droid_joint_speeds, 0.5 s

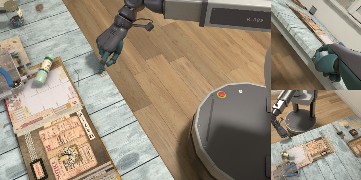R joints -3 85 95 47 -66 -74, 671 175 741, 8 19 -98, 42 88 21, 0, tips 33 78 94, 29 110 115, 5 29 74, -8 26 68, -19 28 65. Torso joints 459. Camera 411 759 1472, 16 -55 -82, -96 -28 0

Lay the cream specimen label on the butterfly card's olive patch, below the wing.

[0.03, 0.02, 0.007, 0.01, -0.03, -0.02, 1.00, 0.000, 0.000, 0.000, 0.000, -0.004, 0.002, 0.000, 0.000, 0.000, 0.000, 0.000, 0.000, 0.000, 0.000, 0.000, 0.000]
